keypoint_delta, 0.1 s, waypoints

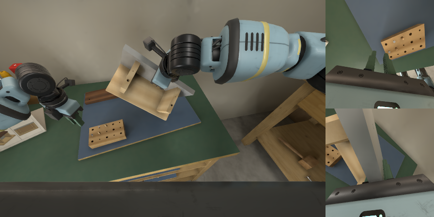R -26 284 397, -37 70 61, 42 -45 79, 18. L -343 410 273, 0 100 1, 95 0 -31, 22. Base. Head 0 50. Camera 532, 0 77 64, 100 0 0

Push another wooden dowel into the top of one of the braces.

R499489505511502503500522476 L528504495499500498501500503 B500500500
